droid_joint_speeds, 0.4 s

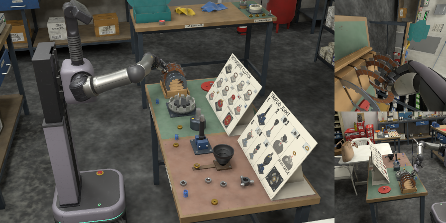R joints 107 12 76 93 -117 -36 -4, 539 188 132, 70 2 -71, -3 100 0, 0, tips 12 35 104, 20 46 106, 5 46 105, -9 34 51. Torso joints 665. Base. Camera 283 -1896 1123, 10 85 -52, 99 -13 -2

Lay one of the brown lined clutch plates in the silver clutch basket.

[0.29, 0.00, 0.27, -0.20, 0.70, -0.24, -0.53, 1.00, 0.000, 0.000, 0.000, 0.000, 0.000, 0.000, 0.000, 0.000, 0.000, 0.000, 0.001, -0.005, 0.000, 0.000, 0.000, 0.000]
